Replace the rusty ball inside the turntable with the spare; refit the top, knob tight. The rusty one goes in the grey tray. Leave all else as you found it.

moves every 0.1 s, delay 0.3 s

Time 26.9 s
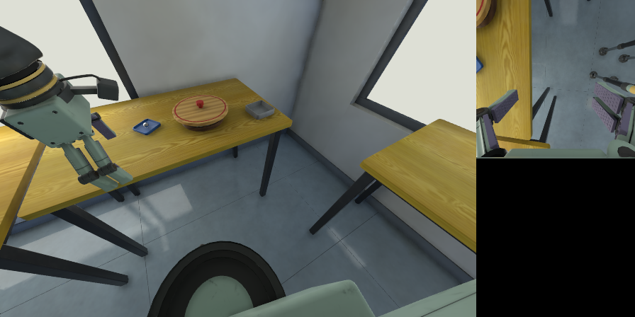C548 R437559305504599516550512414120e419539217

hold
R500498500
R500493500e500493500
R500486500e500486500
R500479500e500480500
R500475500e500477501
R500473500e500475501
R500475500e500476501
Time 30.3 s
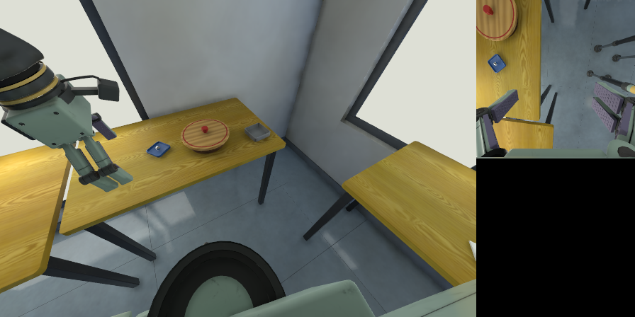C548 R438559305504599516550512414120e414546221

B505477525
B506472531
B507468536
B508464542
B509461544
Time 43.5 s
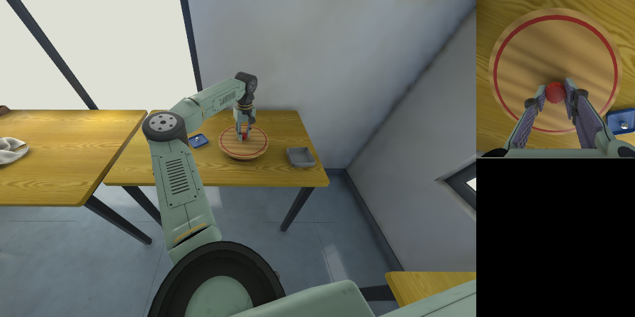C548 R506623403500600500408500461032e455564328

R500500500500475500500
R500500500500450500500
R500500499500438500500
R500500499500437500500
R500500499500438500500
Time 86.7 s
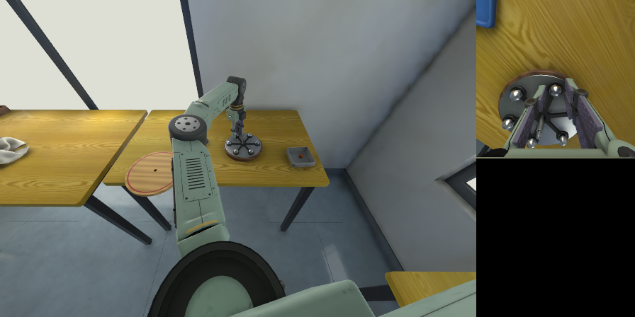C548 R497632419500600500562500578032e466569334

R457490463501531497500
R454496456500533496500
R455501452499531494500
R457505452498527491500
R457508449497523489500
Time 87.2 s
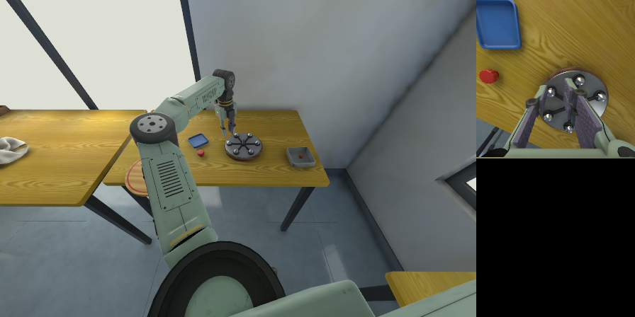C548 R484622407503600502584497554029e450563325

R459509447497519487500
R462509445496514485500
R464508446495509483500
R465508446493504480500
R465507446492499478500
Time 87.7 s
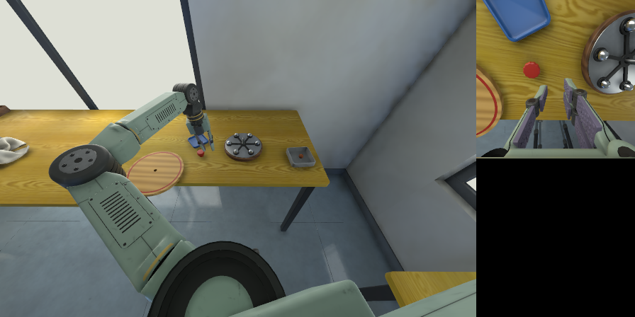C548 R464624384517599496597484518029e423567302

R464506444490494475500
R463504446490489473500
R463503450489484471500
R461502453489480470500
R458502458491476470500
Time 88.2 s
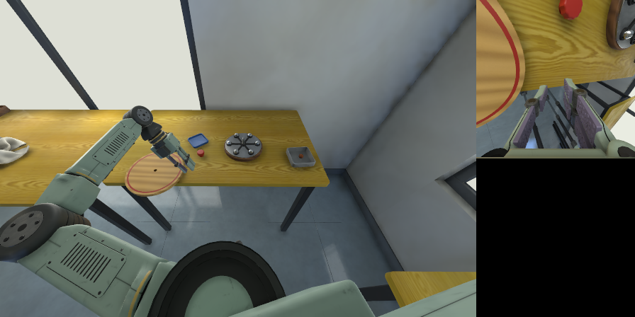C548 R446628356550586486586453517029e409580275

R456502463493474471500
R454504470497474474500
R451505475501473476500
R447508481507472481500
R444512485514471486500
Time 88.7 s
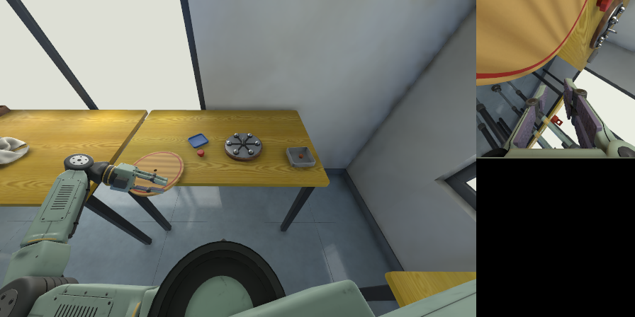C547 R425629334588547502540424551029e407598249

R447516492521472495500
R451519498525472503500
R457521503526474510500
R463521505525475513500
R475516505519481512500
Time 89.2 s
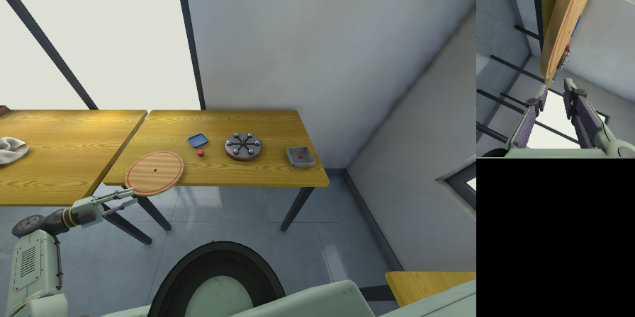C548 R396635324582512556488408537029e413614233

R483512504513487509500
R491506503507493506500
hold
hold
hold
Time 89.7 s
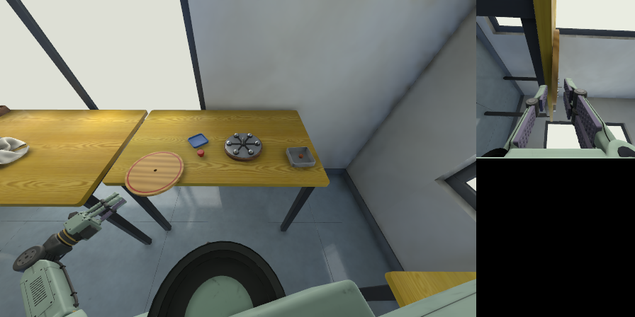C548 R381643325557500582499400500029e422627229

R505500507
R510499514
R513500519
R513500519
R513500518
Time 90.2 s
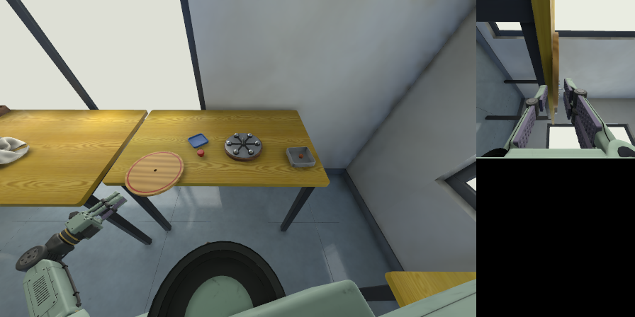C548 R382643327556500583500400500029e422628229

R512500517
R510500515
R508500512
R506500508
hold
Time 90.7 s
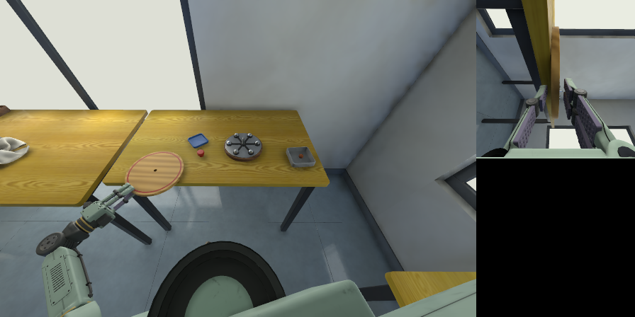C548 R388643336556500583500400500029e424631231

hold
R499500499500500500471
hold
hold
hold
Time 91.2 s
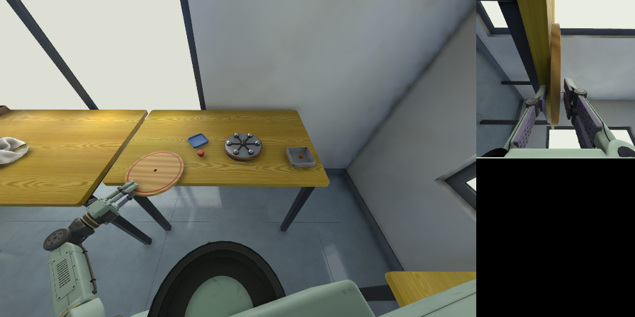C548 R390643339556500583500400500029e424632231

hold
hold
hold
hold
hold
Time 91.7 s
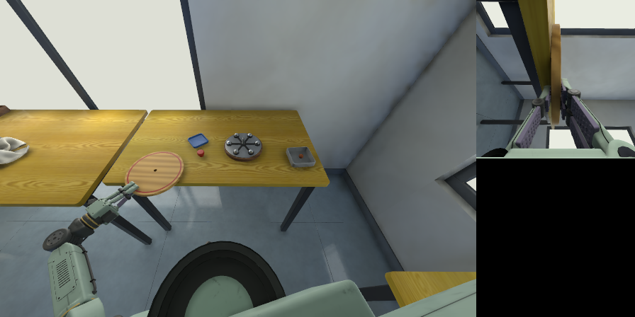C548 R390643339556500583500400500014e424632231

hold
R500497500502500499500
R500494500503500498500
R500488500
R500482500502500498500
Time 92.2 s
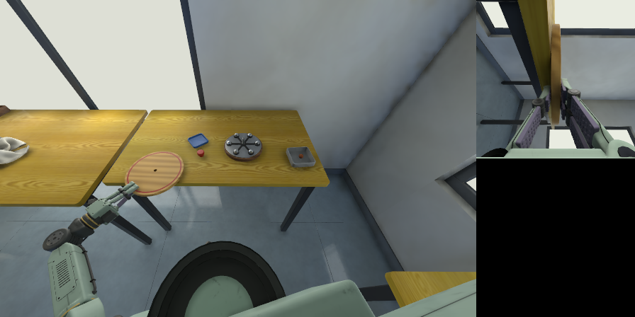C548 R390643339556500583500400500014e424632231

R500471500
R501461500503500498500
R505455501504500498500
R513456504
R529468512
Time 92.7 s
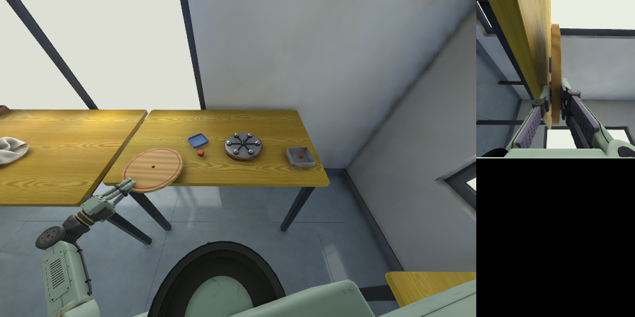C548 R390635339556499583499400500014e424630230

R544482518
R554493521
R554497521e513515495
R555498521e512513498
R553499521e511513501
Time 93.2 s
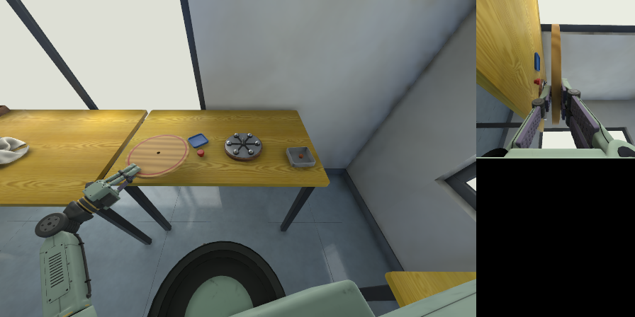C548 R403619345556498583499400498014e425630224

R554499521e511514504
R554500521e510514506
R555499522e508512509
R555499522e506510511
R555499522e503509513
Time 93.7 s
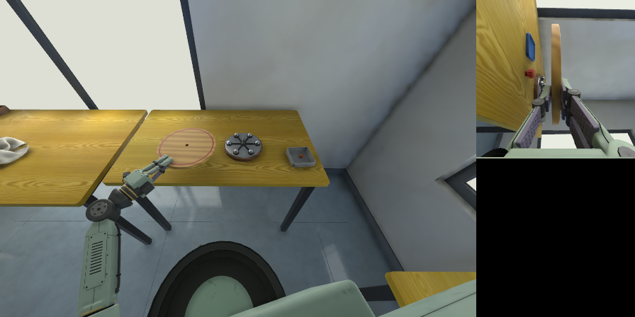C548 R428619355556498583499400498014e430635222

R554499521e501507516
R554500521e498505519
R554500522e496502522
R554500522e492498527
R553499521e489494530
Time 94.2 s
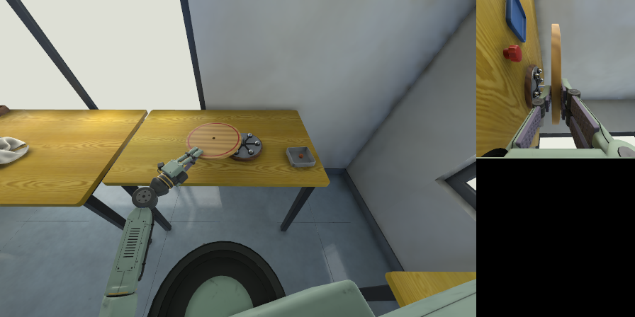C548 R459619367556497583499400498014e430637227

R548500519e487490532
R540502516e488489531
R527508511e499501520
R513512505e513518506
R504509502e517523498
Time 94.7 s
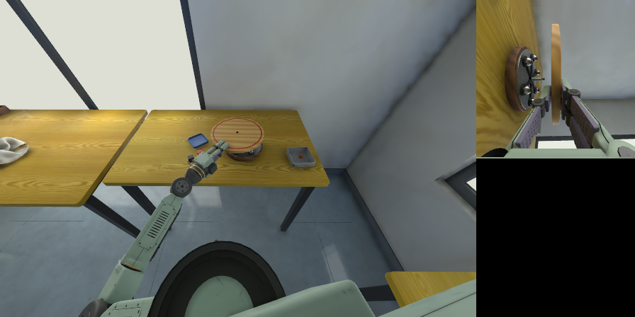C548 R485619378556497583498400497014e422631240

Re513518497
Re510513498
Re509513498
Re510514498
R501498500503500498500e510514498
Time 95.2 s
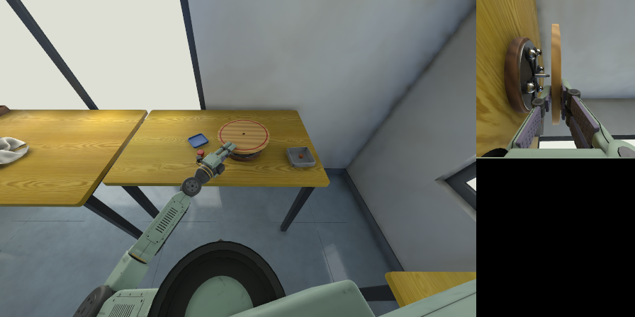C548 R490623380556497583499400498014e421629246

Re510513497
Re510513497
R500498500e509511498
Re509512498
Re509513497
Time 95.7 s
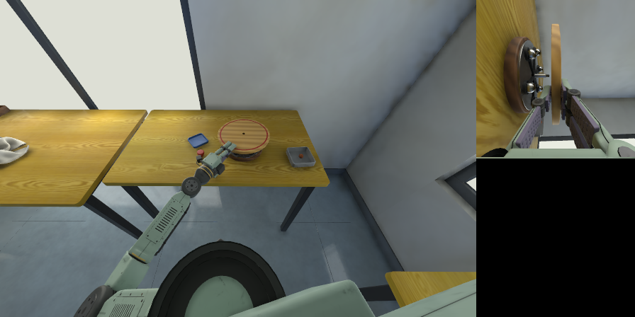C548 R490623380556496582498400497014e421630246

Re509513497
hold
hold
hold
R501500500
R501502500
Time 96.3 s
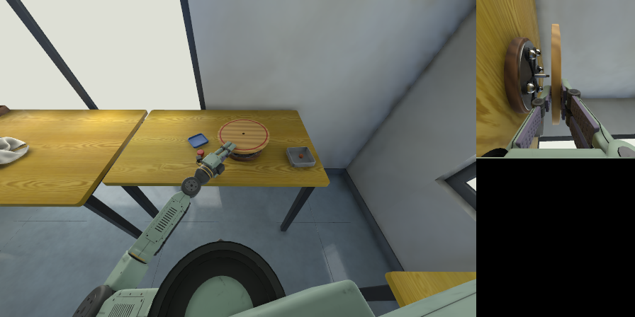C548 R490623380556496582498400497014e421629246

R501504499
R501504499
R501504500
R501504500
R501504500
R501504500
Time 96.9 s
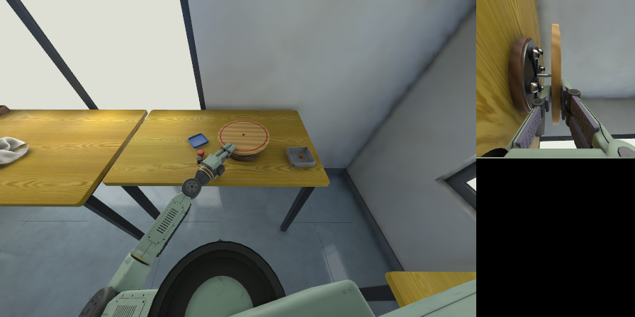C548 R490625380557496582498400497014e422632245

R501504500
R500504500
R500503499
R500503500
R501503500501500499500
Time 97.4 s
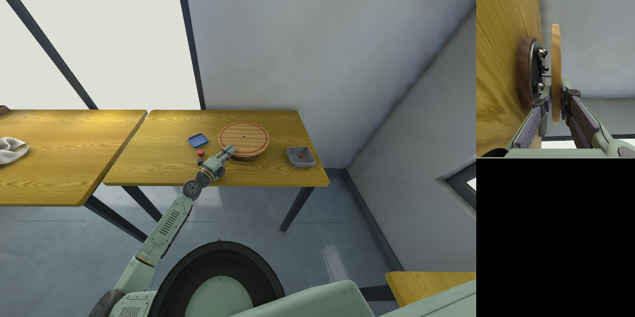C548 R490629380557497582498400497014e425635244

R501502500500500500500
R501500499500500500500
hold
R500499500
hold
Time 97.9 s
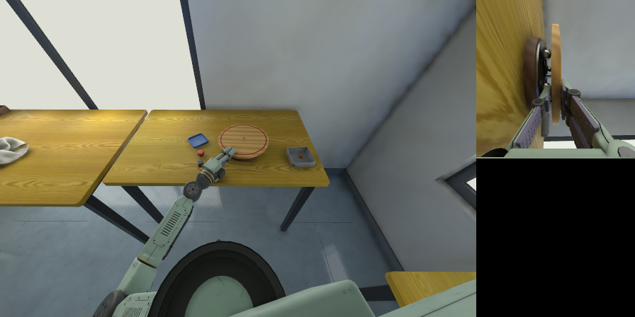C548 R490631380556498583499400498014e425635244

hold
hold
hold
R500500500499500501515
hold
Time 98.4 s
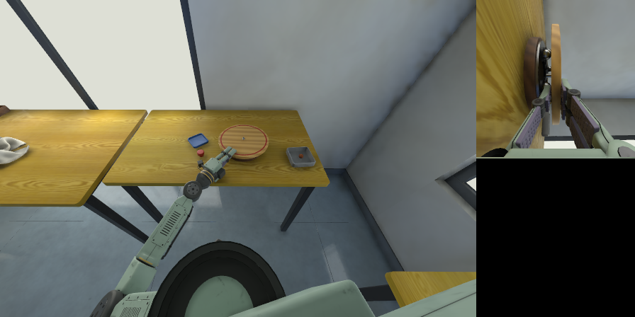C548 R490631380556498582499400498014e425635244

hold
hold
hold
hold
R500500499
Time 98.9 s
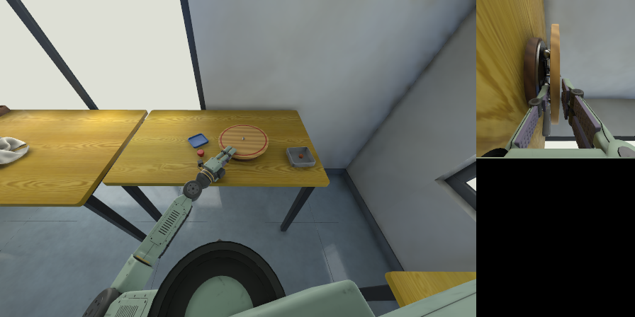C547 R490631380556500583500400499022e423633245

R495500491
R488500482499500499500
R480497478497499495500
R475494482494497490525
R470488494488491477500
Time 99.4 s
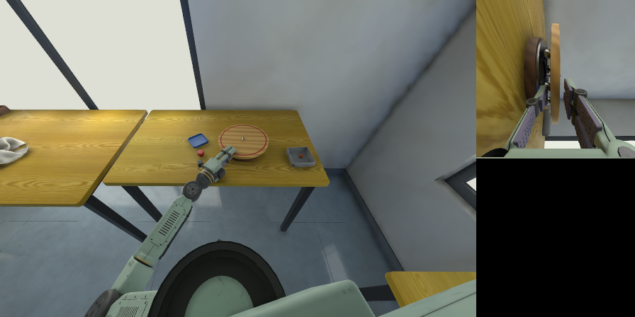C548 R490631379556499583500400499029e424634243

R465483507482485465500
R466485517481481462500
R470490521483478466500
R475496523483476471500
R479499524482476475500
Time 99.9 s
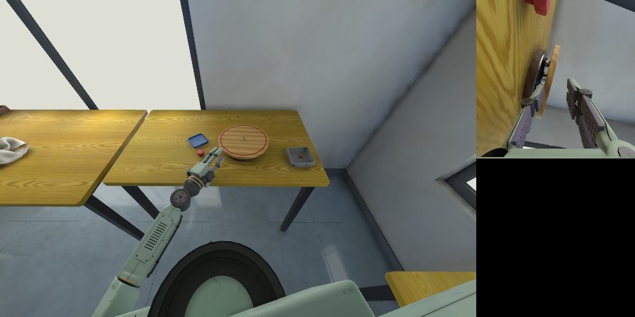C548 R476627373545497589469406513045e421627233

R482502522480476479500
R485505519478477481500
R487505516477479484500e495450551
R489504514477481485500e499452546
R490502511477483486500e503452541
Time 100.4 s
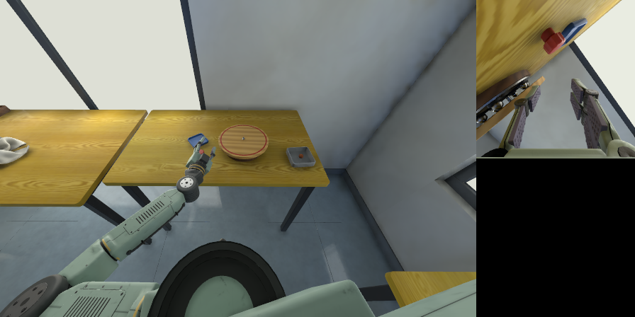C548 R463624385508514599421440515054e408602250

R491502509477484487500
R492502507476484488500
R492501505475484487500
R492501502474483487500e514468531
R493500500472483486500e515474530
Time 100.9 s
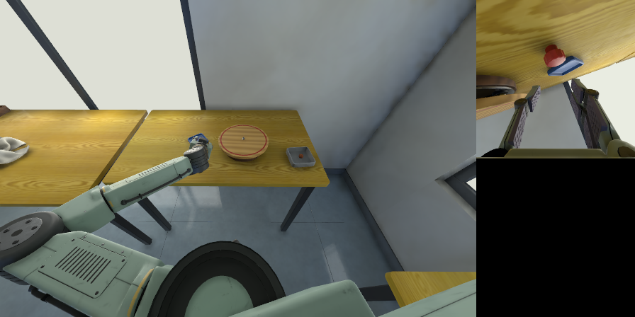C548 R457626391486552584405468504054e408579272

R496500497470484485500e518482533
R497501495469484485500
R499501493470485485500
R500501492472487486500
R501500492478490489500
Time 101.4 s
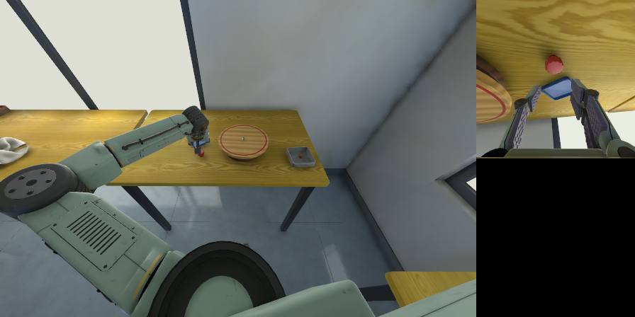C548 R453626393483584551402487487054e415564289

R501500494485493493500
R500499497492496496500
hold
hold
hold
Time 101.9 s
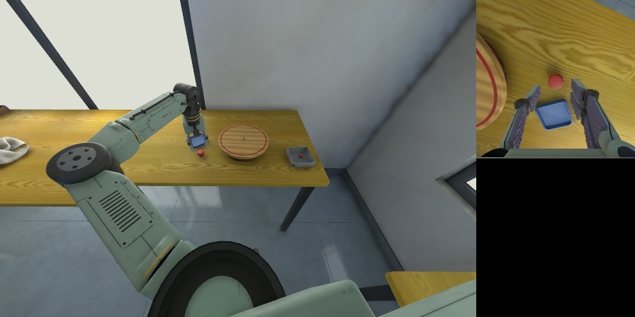C548 R453626389498600504405500468054e423566302

R500508500e500499500
R500516500
R500520500
R501519501
R500517500
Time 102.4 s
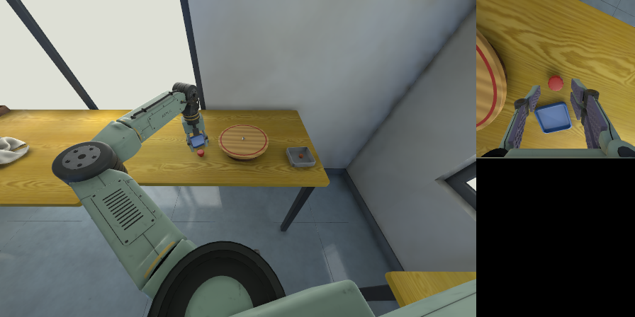C548 R453627389500600500406500466054e424566303

R500514500
R500512500
R500511500
R500507500
hold
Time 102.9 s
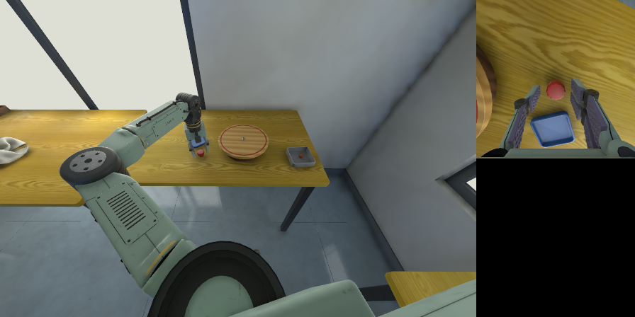C548 R453636389500600500406500466054e423571303

hold
R500500500500500500460
R500500500500500500460
R500500500500500500460
R500500500500500500460
R500500500500500500460
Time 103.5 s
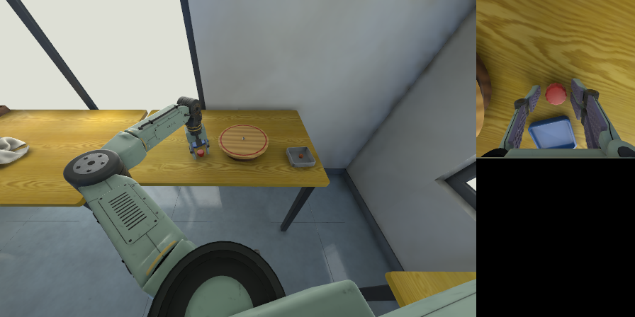C548 R453639389500600500406500466054e423572304

R500500500500500500467
hold
hold
hold
hold
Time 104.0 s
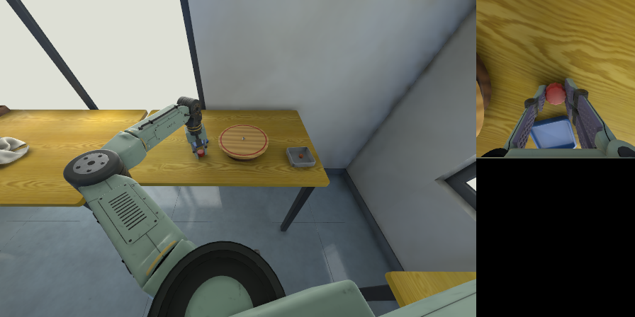C548 R453639389500600500406500466032e423572304

hold
hold
R500488500500496500500
R500475500500491500500e501483499
R501462500500481500500
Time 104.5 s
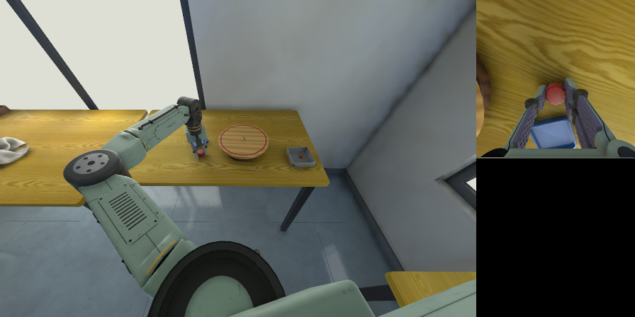C548 R453639389500600500406500466031e423572304

R504457501500472500500
R515459505500463500500
R529467508499458500500e517477514
R544481512499457500500
R553492514500458501500
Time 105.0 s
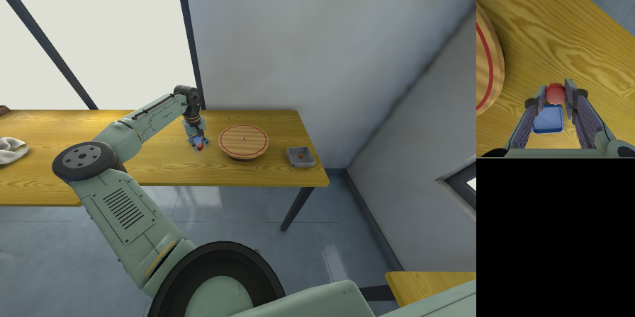C548 R454626389500600501417501444031e424565303

R558500516500459500500e530494527
R556501516500460500500
R558500515501459500500
R555500514501462500500
R548500513501466500500e533496520
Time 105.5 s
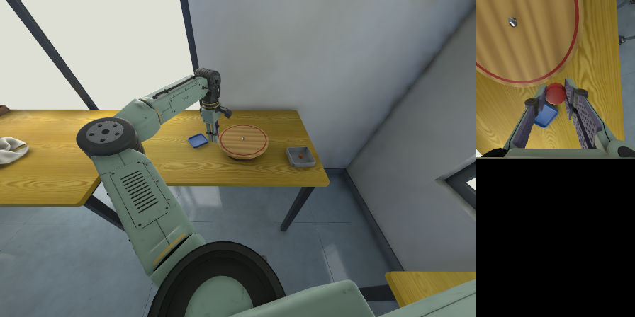C548 R475617395500600500476500403031e436557314

R541501511500470500500
R528505508501480500500
R515510504501489500500
R506508502
hold
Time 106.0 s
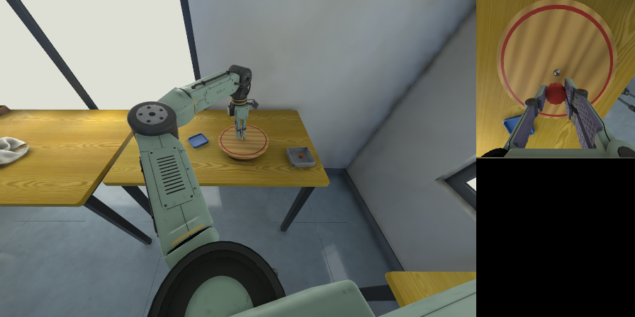C548 R500617401500600500534500406031e454556326

R500500500500500499500
hold
hold
R499501500
R499502500
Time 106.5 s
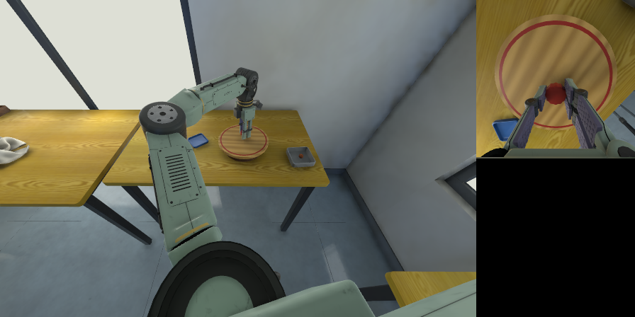C548 R506620403500600501548501412031e456558328

R499504500
R500505500
R500505499
R500504500
R500505500
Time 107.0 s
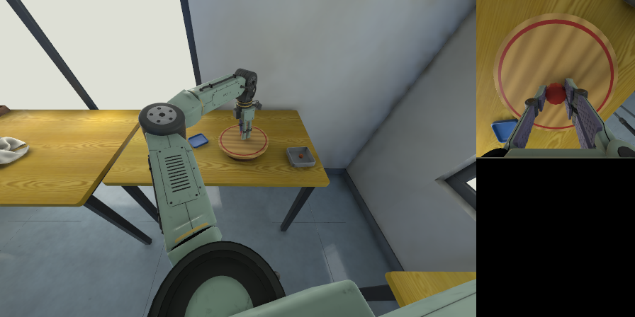C548 R506621403500600500548500412031e456558327

R500504500
R500503500
hold
hold
R500502500500525500500e500502501
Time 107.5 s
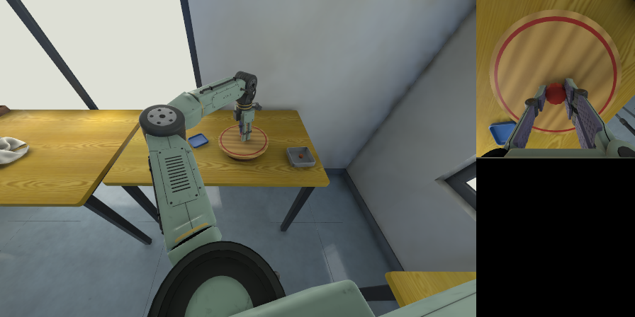C547 R506623403500600500548500412031e456559328

R500502500500550500500
R500502500500562500500e499506501
R500502500500563500500
R500501500500565500500e500504501
R500501500500565500500
R500501500500563500500e500504501
